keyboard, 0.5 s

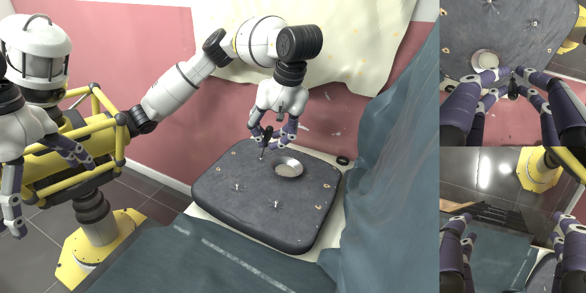R -446 454 445, 0 100 0, 24 0 97, 202, tips 29 -117 235, 29 116 235, -29 116 235, -29 -116 235. L 171 463 708, -7 97 22, -97 -12 21, 11, tips 29 19 235, 29 -18 235, -29 -22 235, -29 24 235. Camera 672, 0 58 82, 100 0 0

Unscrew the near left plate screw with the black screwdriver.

L> d26 r1 w9 i4 q55 l14
